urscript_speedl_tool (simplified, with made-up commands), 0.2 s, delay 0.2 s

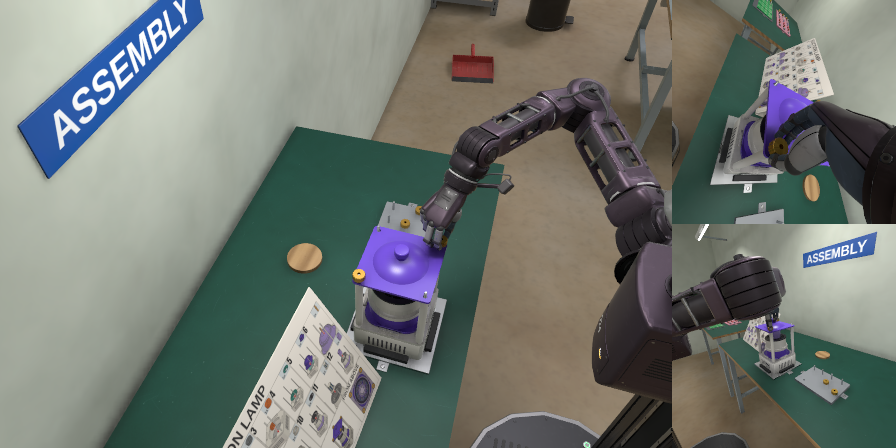R 182 867 729, 0 100 1, -72 1 -70, 19, tips 12 23 104, 20 54 105, 5 54 106, -8 33 52, -18 33 47. Base. Camera 1124, -3 74 67, 100 3 0

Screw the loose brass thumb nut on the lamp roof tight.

speedl(in_tool([-0.001, -0.001, 0.000, -0.03, -0.03, 1.91]), a=5)
rq_move(244)
set_thumb([0.000, 0.000, 0.000])
set_index([0.000, 0.000, 0.000])
set_middle([0.000, 0.000, 0.000])
set_ring([0.000, 0.000, -0.006])
set_little([-0.001, 0.005, -0.010])
set_base([0.000, 0.000, 0.00])
